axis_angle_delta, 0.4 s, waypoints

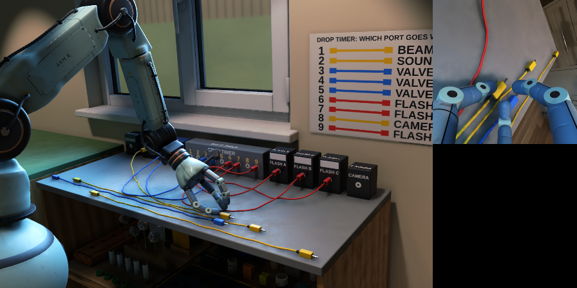R 412 -200 34, 5 -76 -65, -85 -37 38, 24, tips 0 -21 147, 17 10 146, -17 10 146. Base. Camera -403 -844 484, 76 60 -27, 61 -79 -6

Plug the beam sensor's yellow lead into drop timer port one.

position: 0.0 -0.8 -1.7; rotation: -0.02 -0.01 1.00 1.4; gripper: 2.4; thumb: 0.0 0.0 0.0; index: 0.0 0.0 0.0; middle: 0.0 0.0 0.0
base: 0.0 0.0 0.0
